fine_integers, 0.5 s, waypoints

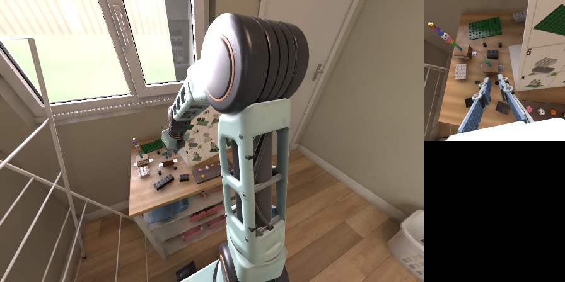R 561 58 125, 44 14 -89, 30 -95 0, 21. Base. Camera -1 99 597, 72 -33 -60, -42 -91 0
56114,5838,12451,-29450,-4584,-7131,2109,0,0,0

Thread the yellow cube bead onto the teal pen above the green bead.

44280,-4791,7069,-27852,-8754,-6771,2110,-6,1,1
